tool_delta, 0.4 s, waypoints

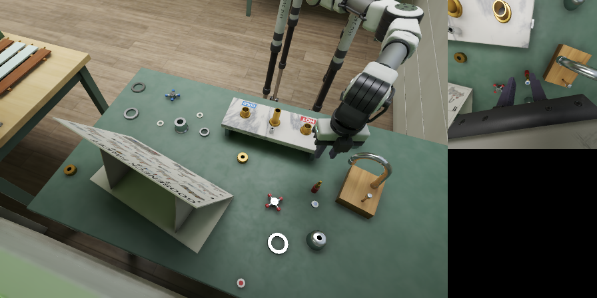R 270 569 351, -1 100 1, 100 1 -2, 30. Base. Camera 719, 0 84 54, 100 0 0

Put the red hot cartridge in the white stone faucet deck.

R458508561500499491500
